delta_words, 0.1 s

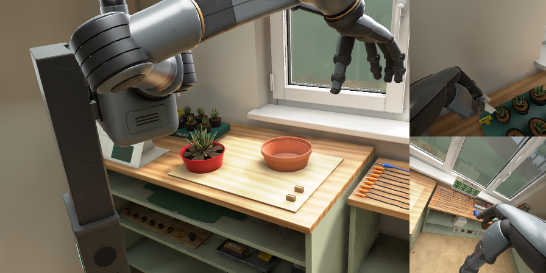R 272 230 745, 0 100 0, 90 0 44, 96, tips 17 -13 122, 29 106 123, 6 107 125, -18 107 121. L -191 487 1854, 24 96 -13, -58 4 -82, 0, tips 17 -37 123, 24 -52 125, 6 -51 124, -13 -42 56. Base. Camera 1520, -4 39 92, 99 10 0

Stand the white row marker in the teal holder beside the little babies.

R right 0t500500500i500500500m500500500r500500500 L left 30 down 36 near 2 ccw 1t502488496i499506498m500505498r500500500 B500500500
